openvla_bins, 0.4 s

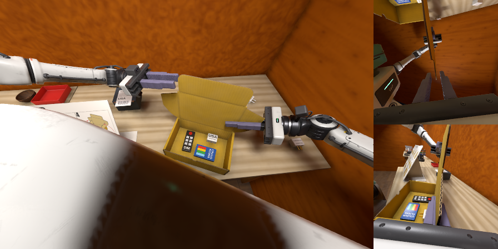R 164 -7 485, -90 -6 44, 31 -80 52, 3. L -43 -140 402, 94 16 -31, 30 -80 52, 26. Base. Head 24 57. Camera 1343, 0 -54 -84

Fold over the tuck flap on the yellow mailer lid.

128 128 128 128 128 128 0 155 133 119 128 128 127 20 128 128 128 128 128
